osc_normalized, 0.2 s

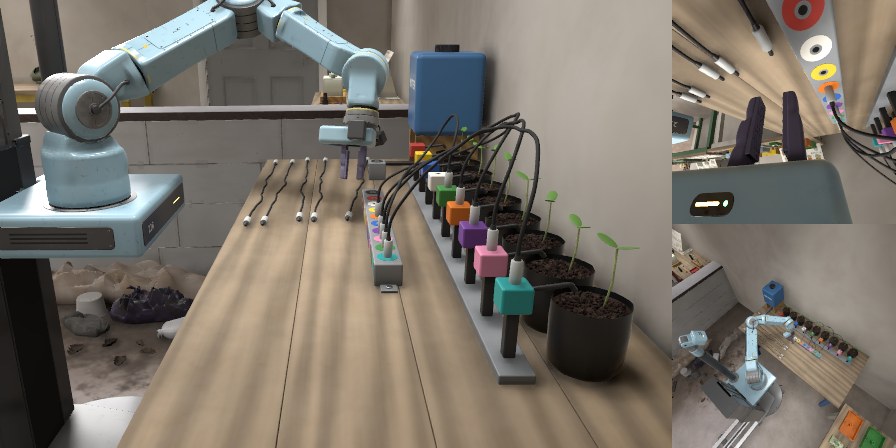R 567 25 95, -9 -33 -94, 97 -26 0, 19. Base. Camera 529 -1087 359, 0 95 -31, 100 0 -1

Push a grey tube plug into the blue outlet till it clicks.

[-0.031, 0.046, -0.136, -0.154, 0.035, 0.149, 0.46, 0.000, 0.000, 0.000]
